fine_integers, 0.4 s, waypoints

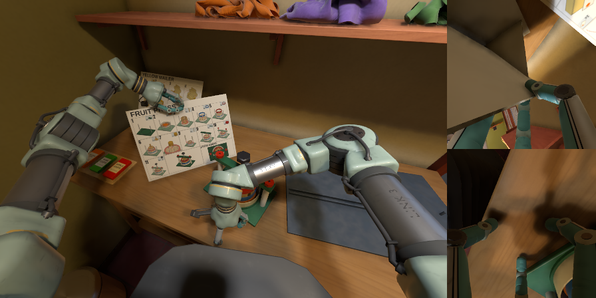R 349 39 17, 0 0 -100, 97 -25 0, 79, tips 0 -48 147, 41 24 146, -41 24 146. L 714 280 253, 35 -68 -64, 89 46 -1, 1, tips 0 15 146, 2 -3 146, -7 1 145. Base. Head 8 42. Camera 111 14 591, 73 10 -67, 14 -99 0
34904,3935,1658,24833,19206,0,7948,0,-4769,14664,4143,2396,14638,-4129,2381,14638,71360,28030,25333,12156,19985,-5726,107,0,1482,14553,215,-336,14600,-668,126,14473,0,0,0,1388,7321

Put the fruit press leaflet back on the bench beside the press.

34832,3970,1702,24830,19202,1,7946,0,-4788,14664,4173,2366,14630,-4119,2387,14641,67120,25939,27465,12137,19989,-5642,1217,0,-93,13706,-2003,1109,12685,1509,912,12919,11,3,-2,1372,7324
